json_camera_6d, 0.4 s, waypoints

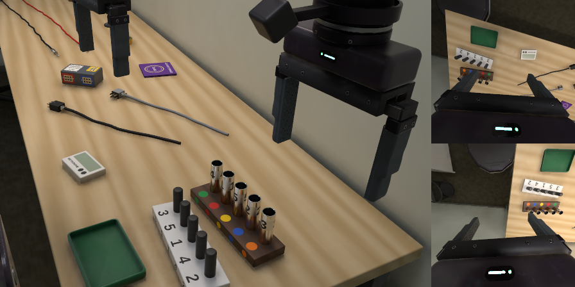R 108 12 427, -4 86 51, -60 -43 68, 110. L -166 -131 635, -4 86 52, -60 -43 67, 110. Camera 510, 4 -86 -52
{"right": {"position": [0.108, 0.012, 0.427], "rotation": [-0.802, 0.279, -0.529, -0.596, -0.434, 0.675], "gripper": 0.110}, "left": {"position": [-0.166, -0.131, 0.635], "rotation": [-0.801, 0.279, -0.529, -0.597, -0.435, 0.674], "gripper": 0.110}}

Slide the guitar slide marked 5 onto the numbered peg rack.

{"right": {"position": [0.108, 0.012, 0.426], "rotation": [-0.802, 0.279, -0.529, -0.596, -0.434, 0.675], "gripper": 0.110}, "left": {"position": [-0.156, -0.126, 0.636], "rotation": [-0.827, 0.259, -0.499, -0.561, -0.446, 0.698], "gripper": 0.094}}
